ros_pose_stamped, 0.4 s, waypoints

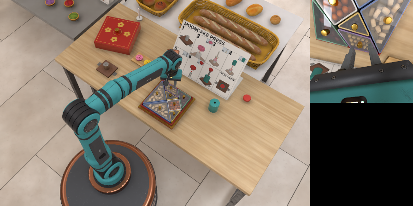R 519 -264 80, 0 0 -100, -14 99 0, 34. Base. Camera -411 -443 1536, 47 14 -87, 25 -97 -2
pose: {position: {x: 0.5185, y: -0.2640, z: 0.0805}, orientation: {x: -0.068, y: 0.998, z: -0.002, w: 0.002}}
gripper: {position: 0.0337}
base: {forward: 0.0000, left: 0.0000, turn_left: 0.000}

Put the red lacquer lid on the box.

pose: {position: {x: 0.6152, y: -0.1352, z: 0.1115}, orientation: {x: -0.068, y: 0.998, z: -0.002, w: 0.001}}
gripper: {position: 0.0497}
base: {forward: -0.0001, left: -0.0001, turn_left: 0.000}
